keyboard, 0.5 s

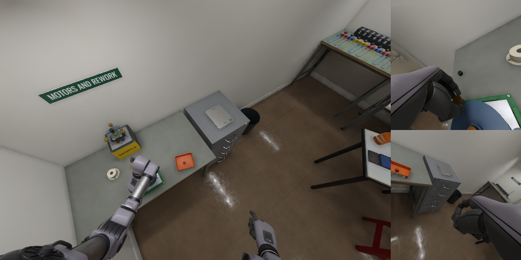R 261 773 -77, 0 100 -1, 31 0 95, 0, tips 32 78 94, 26 110 121, 5 41 64, -11 37 59, -27 36 54. L -357 914 130, 0 100 0, 56 0 83, 20, tips 15 -29 124, 22 -63 125, 5 -63 126, -11 -40 66, -27 -37 59. Base. Camera 1019, 0 87 50, 100 0 0

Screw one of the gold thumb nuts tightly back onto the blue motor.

L> d1 e44 x17 thumb 1 -14 -4 index -1 5 -2 middle 0 8 -3 ring 0 0 -3 little 0 0 -3
